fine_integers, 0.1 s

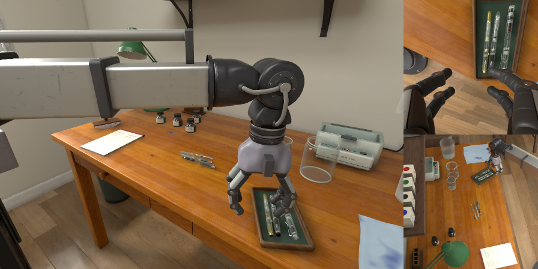R 621 473 85, 0 0 -100, 87 49 0, 58, tips 18 -37 147, 18 36 146, -18 36 147, -18 -36 146. Camera 727 137 392, -54 74 -41, 81 59 -1
62141,47310,8537,15810,27139,2,5773,1811,-3747,14675,1842,3626,14623,-1842,3643,14659,-1842,-3643,14647

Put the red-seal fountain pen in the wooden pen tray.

61684,46950,8552,15817,27149,-44,6015,1811,-3846,14676,1842,3748,14618,-1842,3783,14656,-1842,-3763,14641
